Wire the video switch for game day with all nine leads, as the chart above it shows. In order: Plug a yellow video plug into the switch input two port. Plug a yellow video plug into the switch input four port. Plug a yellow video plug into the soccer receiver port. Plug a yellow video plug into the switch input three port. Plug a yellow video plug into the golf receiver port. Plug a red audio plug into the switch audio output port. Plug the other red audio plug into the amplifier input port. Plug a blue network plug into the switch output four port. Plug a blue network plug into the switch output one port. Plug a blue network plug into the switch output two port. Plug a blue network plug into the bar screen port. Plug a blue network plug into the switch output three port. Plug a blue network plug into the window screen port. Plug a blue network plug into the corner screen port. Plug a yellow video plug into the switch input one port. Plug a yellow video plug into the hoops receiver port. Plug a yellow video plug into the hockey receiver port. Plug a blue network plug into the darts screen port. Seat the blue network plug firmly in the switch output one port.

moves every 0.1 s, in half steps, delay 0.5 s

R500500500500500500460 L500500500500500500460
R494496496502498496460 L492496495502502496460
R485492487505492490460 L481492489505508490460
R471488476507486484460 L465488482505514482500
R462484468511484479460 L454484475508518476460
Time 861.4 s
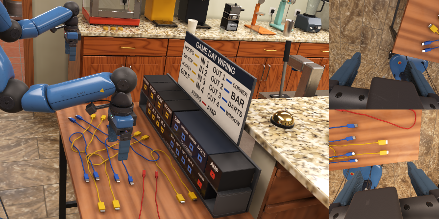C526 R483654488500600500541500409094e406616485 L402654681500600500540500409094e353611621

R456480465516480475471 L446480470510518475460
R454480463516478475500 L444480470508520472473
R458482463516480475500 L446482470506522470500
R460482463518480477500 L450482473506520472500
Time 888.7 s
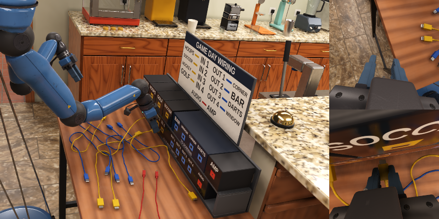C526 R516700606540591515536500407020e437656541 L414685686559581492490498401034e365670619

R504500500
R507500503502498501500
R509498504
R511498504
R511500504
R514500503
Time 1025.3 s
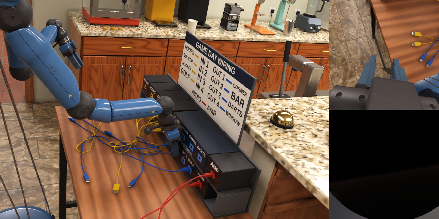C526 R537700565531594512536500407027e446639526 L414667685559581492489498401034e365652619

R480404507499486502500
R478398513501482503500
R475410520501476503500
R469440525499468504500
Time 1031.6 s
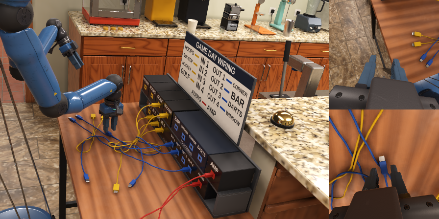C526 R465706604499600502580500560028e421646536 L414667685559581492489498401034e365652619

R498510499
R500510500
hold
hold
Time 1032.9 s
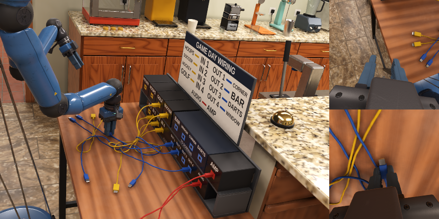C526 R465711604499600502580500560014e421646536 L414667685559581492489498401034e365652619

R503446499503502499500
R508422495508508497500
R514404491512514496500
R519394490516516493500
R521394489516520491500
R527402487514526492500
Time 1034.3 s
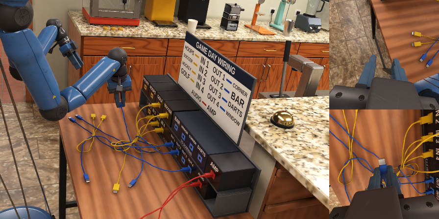C526 R477670597512598518596484524014e423646532 L414667686559581492489498401034e365652619

R540500479499538502500
R541500477501538503500
R539498476500538504500
R539498476500536504500
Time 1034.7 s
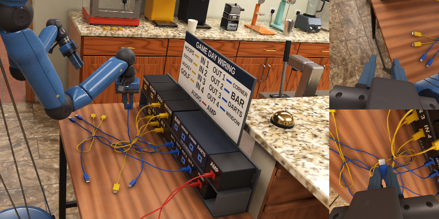C526 R486669592513598513599487495014e428645533 L414667685559581492489498401034e365652619

R541500477501536503500
R540498479503538503500
R538498478503538503500
R538500478501536503500
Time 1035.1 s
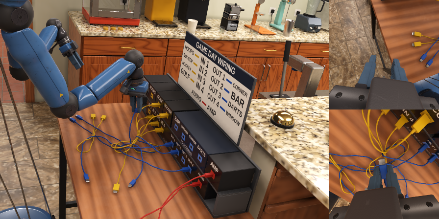C526 R495669587514599509594490467014e432643533 L414667685559581492489498401034e365652619

R541498477501536503500
R541498477503538503500
R538498478504538501500
R538500478504538501500
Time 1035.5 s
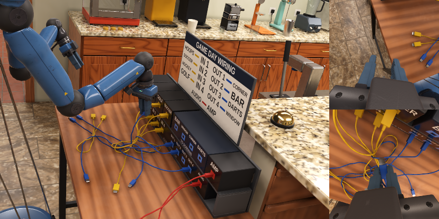C526 R504669582513599507581494441014e437641533 L414667686559581492489498401034e365652619

R540502479503536503500
R544514485504532501500
R548528493502526501500
R541536499500516500500
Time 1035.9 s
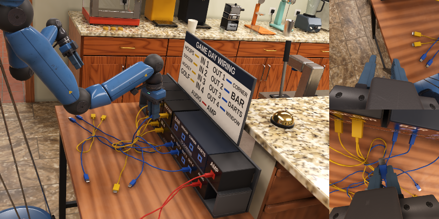C526 R513669577512599505560497420014e443638533 L414667686559581492489498401034e365652619

R528534504
R512520502
hold
hold
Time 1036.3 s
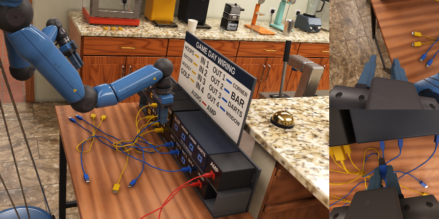C526 R523673574512599504539499408014e449634533 L414667685559581492489498401034e365652619

hold
R500500500
R503500503502500501500
R505502504502502501500
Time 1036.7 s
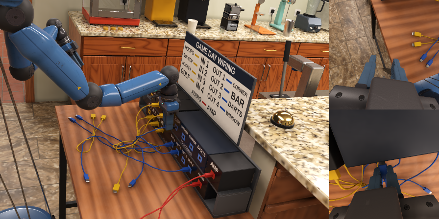C526 R527678575512599504536499407014e451633534 L414667686559581492489498401034e365652619

R507502503
R509500504
R509498504
R509500504
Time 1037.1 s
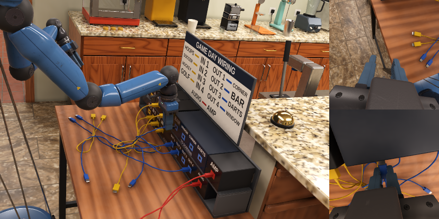C526 R527678575512599505536500407014e451633534 L414667685559581492489498401034e365652619

R511500504
R511500504
R516500504
R519500505
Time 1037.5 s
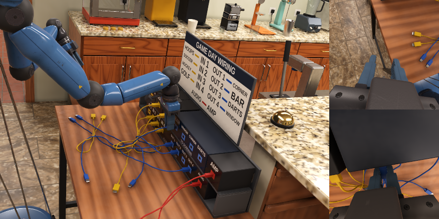C526 R529678576512599505536500407014e453631535 L414667685559581492489498401034e365652619

R521500506501500498500
R522500509
R527500508
R529500509
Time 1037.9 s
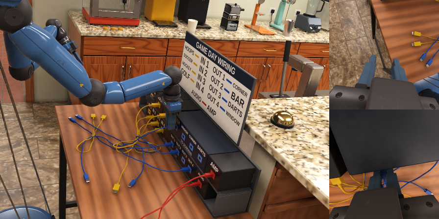C526 R530678576511599504536500407014e455629535 L414667685559580492489498401034e365652619

R531500510
R534500511
R540500513
R507508503499500502500
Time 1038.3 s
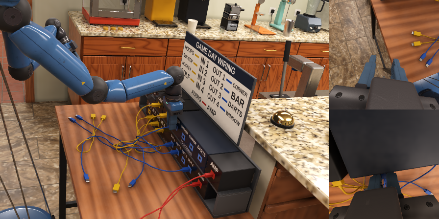C526 R531678577509599504536500407014e457627536 L414667685559580492489498401034e365652619

hold
hold
hold
R507506503
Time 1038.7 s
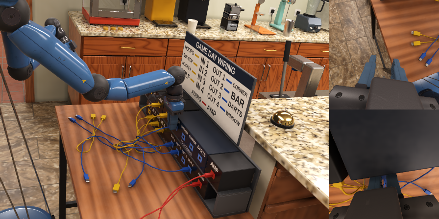C526 R532678577508600503536500407014e458625537 L413667685559580492489498401034e365652619

hold
R504504501
hold
hold
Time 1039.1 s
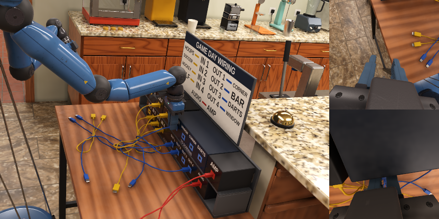C526 R532678577508600503536500407014e458626537 L414667685559580492489498401034e365652619

hold
R504504501500500500514
hold
hold
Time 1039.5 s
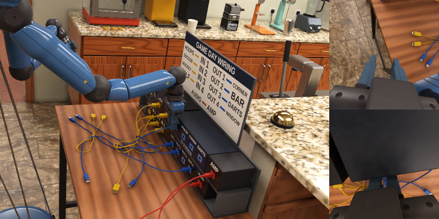C526 R532678577508600503536500407014e457627537 L414667685559581492489498401034e365652619

hold
hold
hold
R498498499
R491484496
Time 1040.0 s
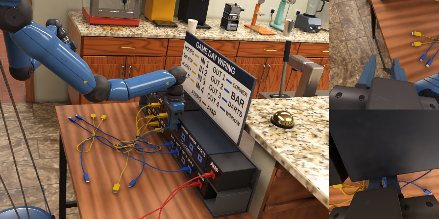C526 R532678577508600503536500407014e457626537 L414667685559581492489498401034e365652619

R481466495500498500500
R464464503501488498500
R448472519503476497500
R438484528503470497500
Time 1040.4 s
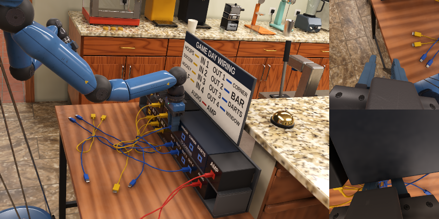C526 R532678577508600503536500407028e458626537 L415667686559581492489498401034e365652619

R438492532503466497500
R440496533503464497500
R442498533503464497500
R442498533505464498500
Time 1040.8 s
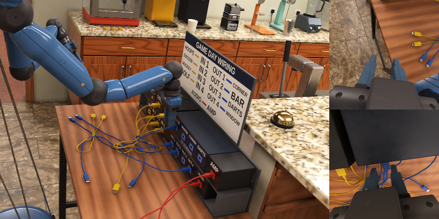C526 R523671579509599506547501412028e452631536 L415667685559581492489498401034e365652619

R442498533504464500500
R440498533504464500500
R440498535505464498500
R441498535505466498500
